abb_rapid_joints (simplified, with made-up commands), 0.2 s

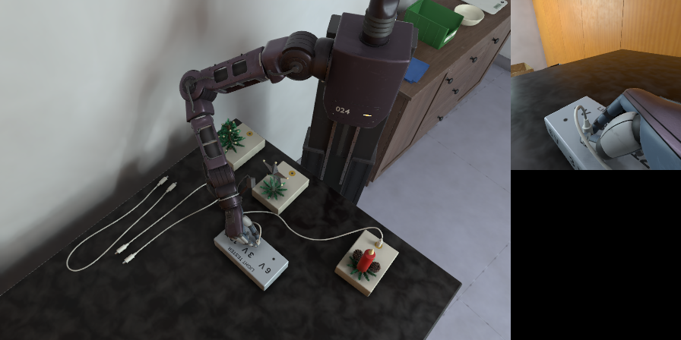R joints 6 65 -44 109 59 -11 46, 409 -181 1061, 5 68 -73, 100 -1 7, 0, tips 18 35 103, 13 52 106, 6 38 53, -8 36 47, -18 35 43. Torso joints 926. Base. Camera 856 -52 2071, -55 -16 -82, -28 96 0
MoveAbsJ [5.9,65.2,-43.6,109.1,59.1,-10.9,45.6], v10, fine, tool0;
g_MoveTo 0.0;
Set_thumb [18.5,34.6,103.3];
Set_index [12.7,51.9,106.4];
Set_middle [5.6,38.1,53.0];
Set_ring [-8.1,35.9,47.3];
Set_little [-18.2,34.8,43.2];
Set_torso [926.4];
Set_base [0.0,0.0,0.0];

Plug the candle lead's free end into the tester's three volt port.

MoveAbsJ [5.8,64.9,-44.1,108.6,59.0,-11.1,45.3], v30, fine, tool0;
g_MoveTo 0.3;
Set_thumb [15.5,54.6,94.3];
Set_index [17.7,23.9,93.4];
Set_middle [5.6,38.1,52.9];
Set_ring [-8.2,36.2,47.7];
Set_little [-18.0,34.8,43.2];
Set_base [0.0,0.1,0.0];
